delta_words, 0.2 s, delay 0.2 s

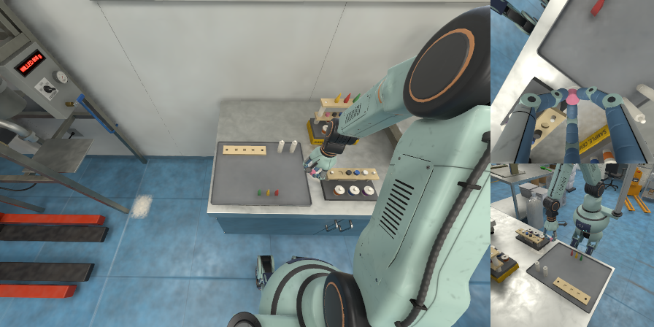R 290 652 355, -1 100 0, -16 0 99, 17, tips 0 -16 146, 14 8 146, -15 8 146. Base. Camera 782, 0 85 52, 100 0 0

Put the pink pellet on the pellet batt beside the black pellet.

R right 97 down 8 away 15 tipright 1 close 15t500508496i490494495m510495495
